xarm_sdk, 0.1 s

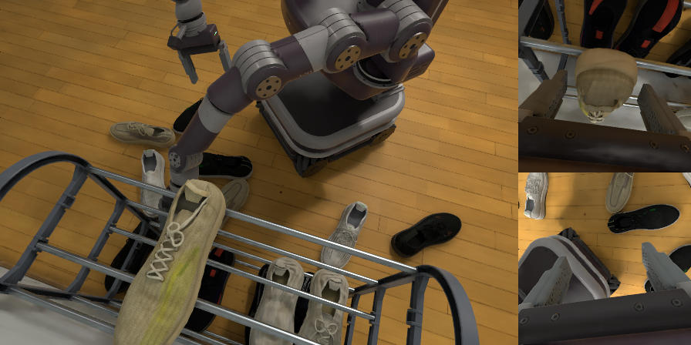R 421 -35 455, -6 36 -93, 81 -53 -25, 94. L 662 255 262, 40 44 -80, -72 69 2, 94. Camera 574 552 1063, -20 -40 -90, -89 45 0
right.set_servo_cartesian([420.8, -34.9, 455.4, -164.8, -14.9, 52.7])
right.set_gripper_position(850)
left.set_servo_cartesian([661.6, 255.4, 261.8, 178.9, 36.7, -134.5])
left.set_gripper_position(850)

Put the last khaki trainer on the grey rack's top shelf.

right.set_servo_cartesian([420.8, -34.9, 455.3, -164.8, -14.9, 52.7])
left.set_servo_cartesian([671.9, 266.5, 241.9, 179.2, 37.0, -134.3])
